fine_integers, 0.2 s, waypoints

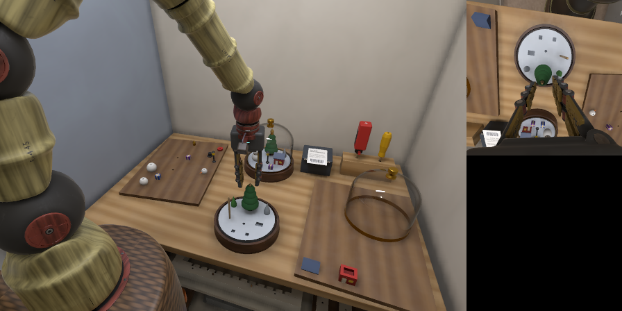R 468 -236 164, 3 -1 -100, -10 99 -1, 38. Base. Camera -164 -379 668, 81 24 -54, 27 -96 -3
46807,-23623,16365,-1584,31059,-137,3801,0,0,0

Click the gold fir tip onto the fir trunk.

49675,-20981,18931,-1608,31073,-136,2901,1,0,0
